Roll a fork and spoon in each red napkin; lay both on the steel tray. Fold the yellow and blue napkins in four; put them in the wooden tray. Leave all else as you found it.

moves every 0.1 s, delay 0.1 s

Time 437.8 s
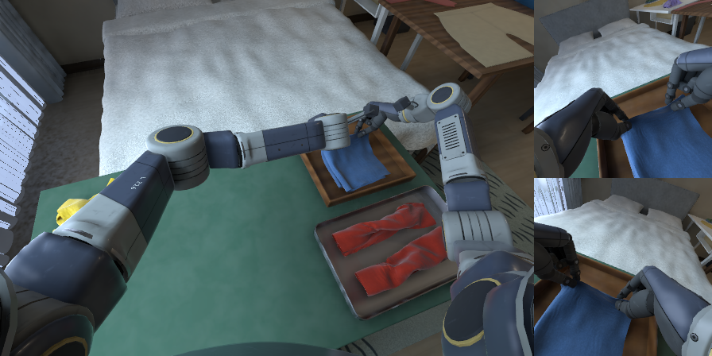C557 R572640383463593491467497594000t515538625i518553626m506545563r490543556l478542551e594607288 L545639374534593515533503405000t517460625i517448626m507455563r490457556l478458551e463585313 E500557

R496509508t502519493i502480492 L496509508
R497507505t503521492i504478491 L496507505
R499503502t503524490i504476489 L498504502
R499501500t502517494i502483493 Lt500480492i504520492
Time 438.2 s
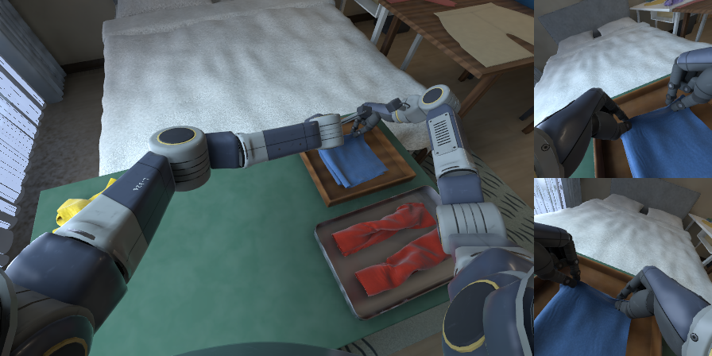C557 R571643386463593491467496594000t514538625i517552626m506545563r490543556l478542551e592606290 L544643377534593515533503405000t517460625i517448626m507455563r490457556l478458551e463586312 E500557

Lt500478491i504522490
Lt501475489i505524488
Rt503515495i503484494 Lt499482493i503517493
Lt499486495i502513495
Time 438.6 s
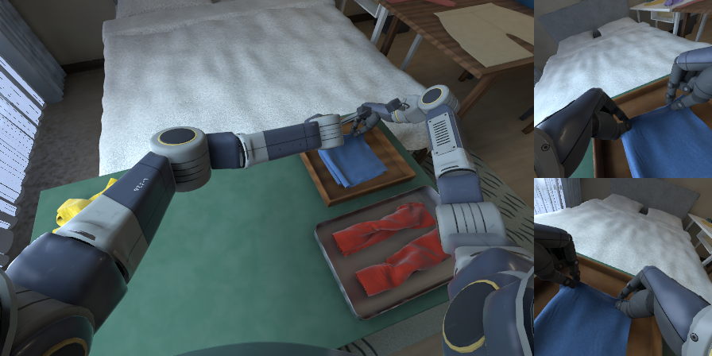C557 R571643386464593491467496594000t514539625i517553626m506545563r490543556l478542551e592606290 L544643377534593515533503406000t518461625i517448626m507455563r490457556l478458551e463586312 E500557

R499501500 L498501500
R499502501499500499500 L498502501499500499500
R499503502498500499500 L498504502498499499500
R498504503497500499500 L497505502498499499500
R498505503497500499500 L497505502498500499500t499485495
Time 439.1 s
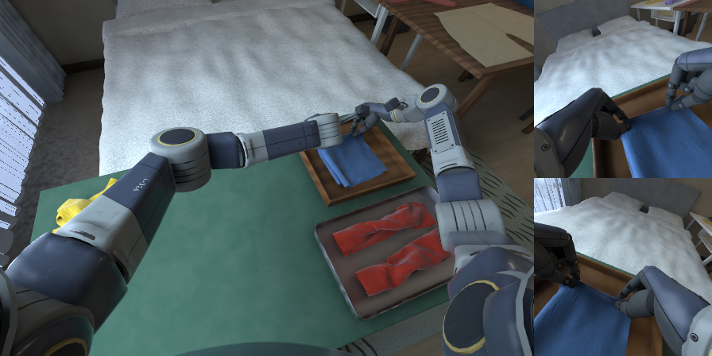C557 R570644387464593489467499594000t515539625i518553626m506545563r490543556l478542551e591605292 L544644378535593513533501406000t517461625i516448626m507455563r490457556l478458551e464586312 E500557

R498505502497500499500 L497505502498500499500t499483493i503517493
R499504502498500499500 L497504502498500499500t500479492i504520492
R499503502499500499500 L498503501498500499500t500477491i504523490
R499502501499500499500 L498503500t500474489i504525488
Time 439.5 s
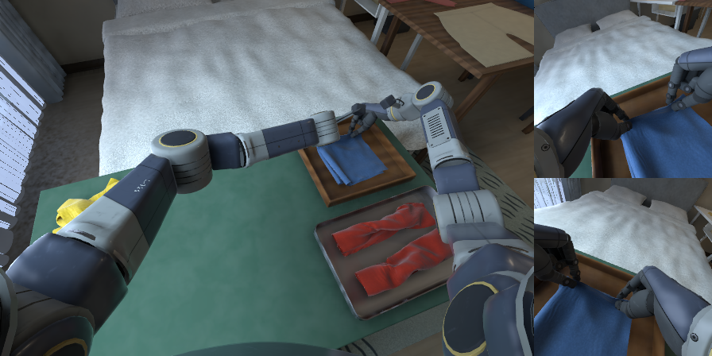C557 R570646388465593485467503594000t515539625i518553626m506545563r490543556l478542551e590603295 L543645379536593510533498406000t518461625i517448626m507455563r490457556l478458551e464587312 E500557

Rt502517494i502481493 Lt501471487i505527487
Rt502520492i502479491
Rt502522491i503476489
Rt503525490i504474488
Rt503527488i504472486
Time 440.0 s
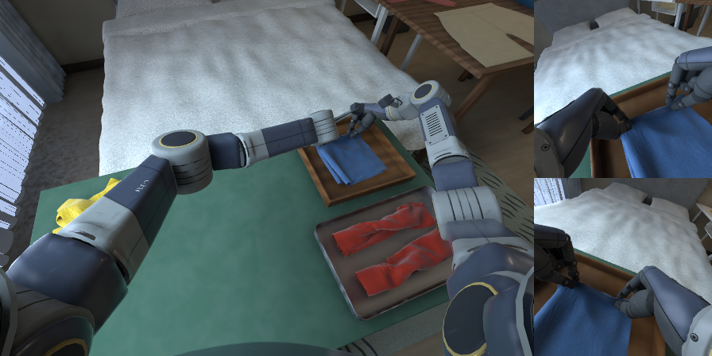C557 R570646388466593484467504594000t514539625i517553626m506545563r490543556l478542551e590602295 L543646379537592510533497406000t518461625i517449626m507455563r490457556l478458551e464587312 E500557

Rt503524490i504474488m500500501 L499500500t500474489i504524489m500500501r500500501
R499500500t502511495i502489495m500499504r500498503l500500502 L498500501t499488494i502510495m500501505r500502504l501502502
R499500501t501494499i499507499m500499506r500498507l501497504 Lt498506499i499488501m500499507r500503508l501502506
R499499502t501487500i498515500m500498508r500498508l501498507 L498499501t497514499i497481500m500501509r500502505
Rt500485500i498516499m500500507 L498499501t497516500i497483499m500501507l500501503
